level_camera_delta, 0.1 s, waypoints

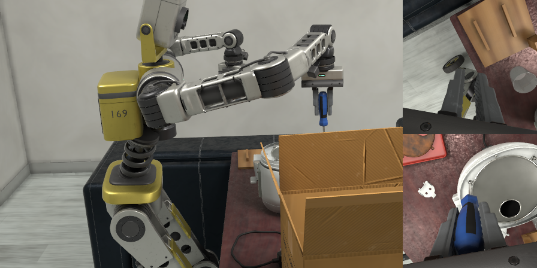R 307 498 1550, 2 100 -1, -97 2 25, 24. L 83 574 2014, -1 100 0, 72 0 -70, 15. Base. Camera 817, -2 33 94, 100 7 0

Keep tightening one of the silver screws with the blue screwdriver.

R501506501500554500476 L501500499 B500500500
